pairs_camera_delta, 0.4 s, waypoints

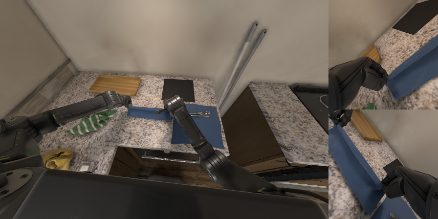R 15 6 681, 0 58 81, -20 -80 57, 0, tips 7 48 97, 17 46 104, 3 52 106, -11 43 103, -23 46 92. L -223 -19 695, 0 58 82, -7 81 -58, 0, tips 14 -39 101, 19 -48 105, 4 -46 105, -10 -42 102, -23 -44 92. Base. Head 6 54. Camera 1542, 0 -58 -81

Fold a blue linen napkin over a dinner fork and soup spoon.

R: position x=+3 y=-13 z=+31 rotation rx=-1.7 ry=+0.1 rz=+0.0 thumb thumb_x=+9 thumb_y=+16 thumb_z=-10 index index_x=+0 index_y=-15 index_z=-7 middle middle_x=+1 middle_y=-12 middle_z=-6 ring ring_x=+0 ring_y=+0 ring_z=+0 little little_x=+0 little_y=+1 little_z=+0 | L: position x=+3 y=-13 z=+32 rotation rx=-1.9 ry=-0.1 rz=+0.1 thumb thumb_x=+4 thumb_y=-25 thumb_z=-16 index index_x=-3 index_y=+20 index_z=-9 middle middle_x=+0 middle_y=+8 middle_z=-4 ring ring_x=+0 ring_y=+0 ring_z=+0 little little_x=+0 little_y=+0 little_z=+0 | base forward=+0 left=+0 turn_left=+0.0
